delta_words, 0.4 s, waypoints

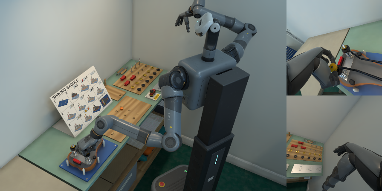R 299 787 1779, 0 100 0, -54 0 84, 96, tips 17 -13 122, 29 106 123, 6 107 125, -18 107 121. L -266 1154 964, 1 100 0, 91 -1 40, 11, tips 17 -26 108, 25 -63 109, 6 -45 64, -14 -43 57. Base. Camera 1287, 2 62 79, 100 -3 0

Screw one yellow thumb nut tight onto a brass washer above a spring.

R up 1 near 1 tipaway 0 L left 1 down 1 near 1 tipaway 1 cw 50 close 11t500492497i499508496m500500499r500501501 B500500500
